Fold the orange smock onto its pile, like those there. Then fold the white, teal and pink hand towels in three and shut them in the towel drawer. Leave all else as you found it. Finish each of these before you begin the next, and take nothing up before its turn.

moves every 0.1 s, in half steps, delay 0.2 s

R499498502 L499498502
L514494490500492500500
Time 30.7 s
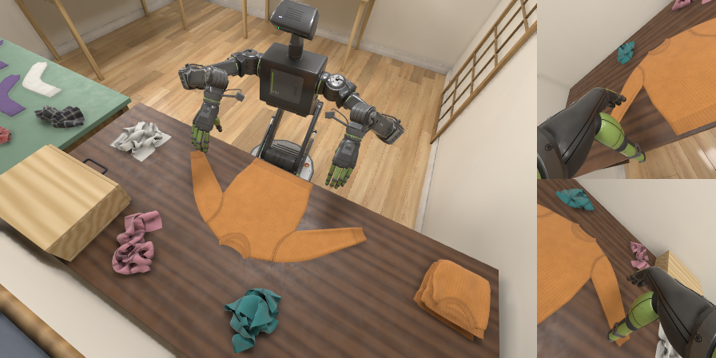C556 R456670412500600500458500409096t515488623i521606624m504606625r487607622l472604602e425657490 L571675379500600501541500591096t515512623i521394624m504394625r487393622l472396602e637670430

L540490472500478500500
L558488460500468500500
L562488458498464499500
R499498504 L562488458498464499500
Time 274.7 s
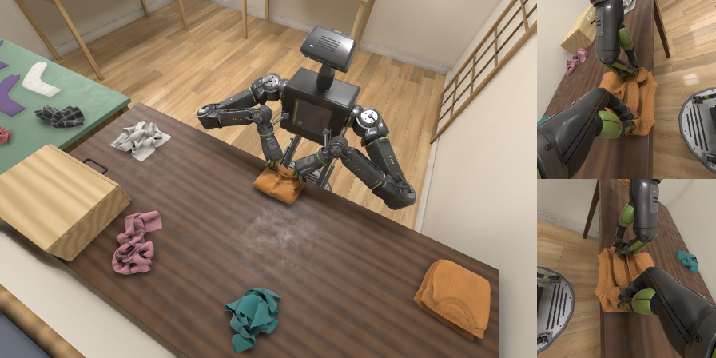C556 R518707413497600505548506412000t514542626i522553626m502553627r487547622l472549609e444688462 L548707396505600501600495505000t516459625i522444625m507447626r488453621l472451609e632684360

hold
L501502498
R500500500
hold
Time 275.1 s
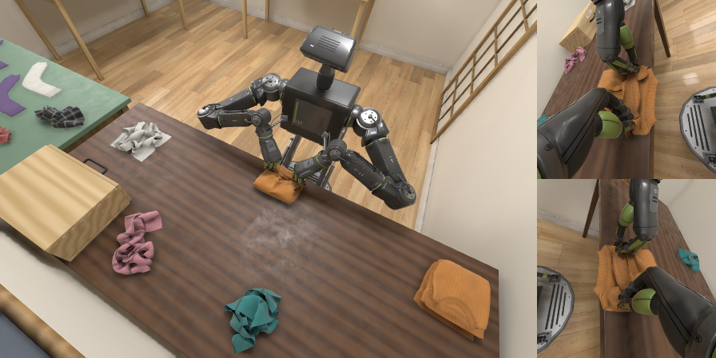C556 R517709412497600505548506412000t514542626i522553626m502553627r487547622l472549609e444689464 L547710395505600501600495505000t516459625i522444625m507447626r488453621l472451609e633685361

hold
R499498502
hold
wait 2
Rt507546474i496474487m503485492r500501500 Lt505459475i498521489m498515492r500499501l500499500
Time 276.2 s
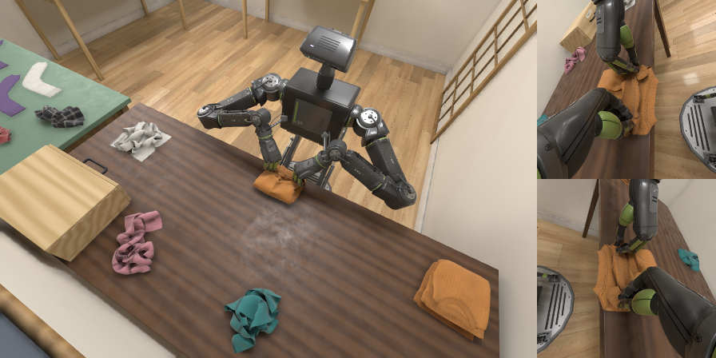C556 R517709412497600505548506412001t514542624i522556626m503559625r487558623l470561611e444689464 L547710395505600501600495505003t515458623i521440625m503441625r487440623l470440610e633685361

Rt500491500i499507499m501506500r500505499l502506499 Lt500508500i500496500m501496500r501494499l501495499
Ri500501500
Lt500499501m500500501r500497500
Rt500501500i500499500r500501500 Lt500499500l501499500
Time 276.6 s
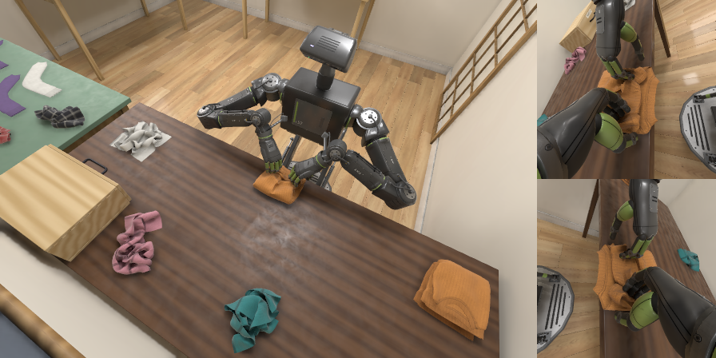C556 R517709412497600505548506412042t515518624i521576625m504575625r488573622l472576609e444689464 L547710395505600501600495505042t515482624i521425625m504425625r488427622l472425609e633685361

Lt500499500
hold
R502500501 L502500501
hold
R502500501
L499500502
R499500502
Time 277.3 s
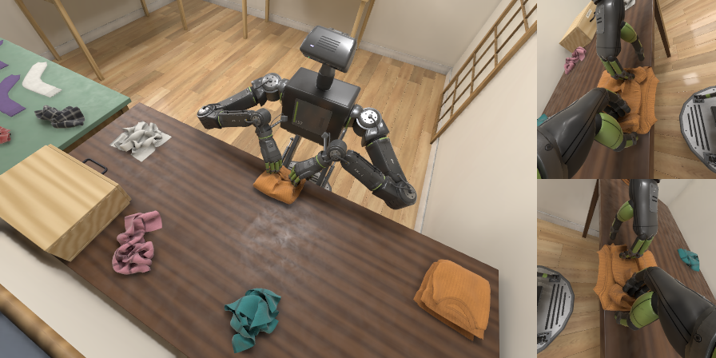C556 R517710412497600505548506412041t515519624i521574625m504575625r487574621l473577609e444689464 L548710395505600501600495505041t515481624i521426625m504425626r488425622l473423609e633685361

R499502502
L502500501
R502500501 L502502501
hold
R502500501
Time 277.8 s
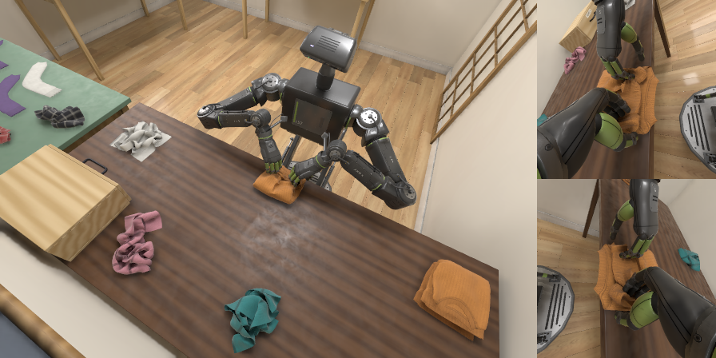C556 R517710412497600505548506412041t515519624i521574625m504575625r487574621l473577609e444690464 L548711395505600501600495505041t515481624i521426625m504425626r488425622l473423609e633686361

hold
R500500500
R500500500 L502500501
hold
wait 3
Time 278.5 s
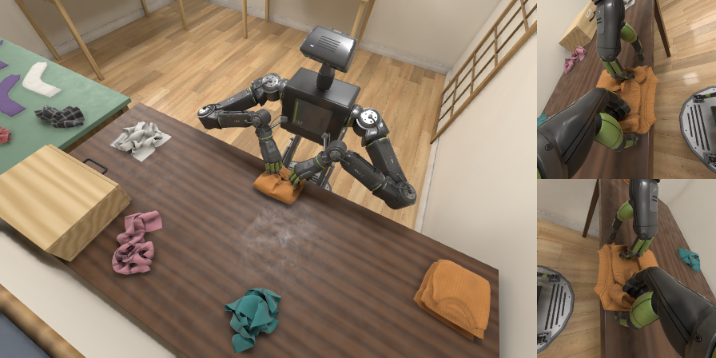C556 R517711412497600505548506412041t515519624i521574625m504575625r487574621l473577609e444690464 L548711395505600501600495505041t515481624i521426625m504425626r488425622l473423609e634686361

R499482502 L500482500
R497466500 L498464499
R494456498 L501454496
R488454499 L505452489
R476452500 L512448479
